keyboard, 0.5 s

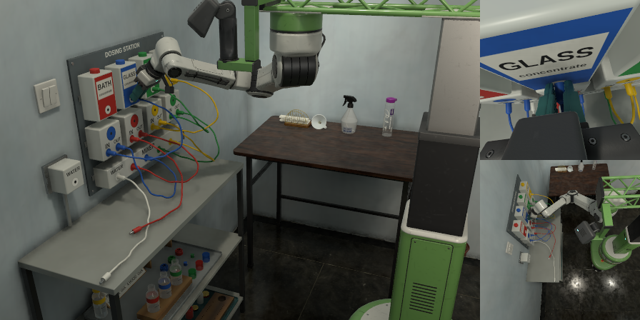R -377 479 1659, -61 74 27, 40 0 92, 14. Base. Camera 842, -1 40 91, 100 2 0

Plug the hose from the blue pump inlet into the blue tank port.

> a1 f1 w1 z15
